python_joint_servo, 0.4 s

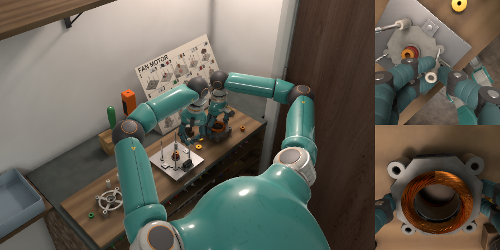R joints 100 78 -64 95 94 -92 -60, 544 -311 48, 0 -1 -100, -18 98 -1, 85, tips 0 -52 145, 12 51 147, -12 51 147. L joints 136 18 -80 70 -77 94 -52, 475 -131 123, 7 8 -99, -68 -72 -10, 0, tips 0 7 145, 12 -10 147, -12 -9 146. Torso joints 369. Base. Camera -371 440 1046, 64 -42 -64, -56 -83 -1
right.servo_j([1.747, 1.368, -1.125, 1.660, 1.649, -1.603, -1.041])
right.gripper.move(0.085)
right.move_thumb(0.000, -0.052, 0.145)
right.move_index(0.012, 0.051, 0.147)
right.move_middle(-0.012, 0.051, 0.147)
left.servo_j([2.367, 0.315, -1.395, 1.227, -1.349, 1.648, -0.907])
left.gripper.move(0.000)
left.move_thumb(0.000, 0.007, 0.145)
left.move_index(0.012, -0.010, 0.147)
left.move_middle(-0.012, -0.009, 0.146)
torso.move(0.369)
base.move(0.000, 0.000, 0.000)

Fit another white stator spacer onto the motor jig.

right.servo_j([1.746, 1.369, -1.125, 1.659, 1.650, -1.603, -1.042])
right.gripper.move(0.070)
right.move_thumb(0.000, -0.010, 0.138)
right.move_index(0.012, 0.017, 0.143)
right.move_middle(-0.012, 0.017, 0.143)
left.servo_j([2.286, 0.298, -1.448, 1.283, -1.420, 1.562, -0.861])
left.move_thumb(0.000, -0.002, 0.141)
left.move_index(0.012, -0.002, 0.144)
left.move_middle(-0.012, -0.002, 0.144)
